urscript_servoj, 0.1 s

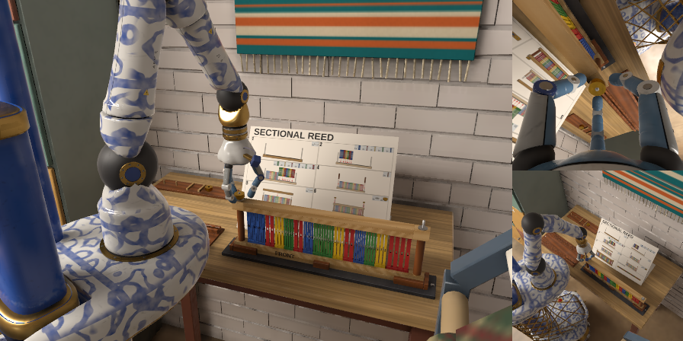R joints 24 9 25 139 -8 33 -127, 352 -1 171, 1 -1 -100, -70 71 -1, 40, tips 0 -28 147, 24 14 146, -24 14 147. Torso joints 585. Base. Camera -354 -722 664, 67 63 -39, 67 -74 -3
servoj([0.4172, 0.1537, 0.4424, 2.4222, -0.1377, 0.5795, -2.2116])
rq_move(184)
set_thumb([0.000, -0.028, 0.147])
set_index([0.024, 0.014, 0.146])
set_middle([-0.024, 0.014, 0.147])
set_torso([0.585])
set_base([0.000, 0.000, 0.0000])

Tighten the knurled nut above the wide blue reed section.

servoj([0.4118, 0.1452, 0.4421, 2.4252, -0.1458, 0.5825, -2.2001])
rq_move(213)
set_thumb([0.000, -0.018, 0.147])
set_index([0.016, 0.009, 0.146])
set_middle([-0.016, 0.009, 0.147])
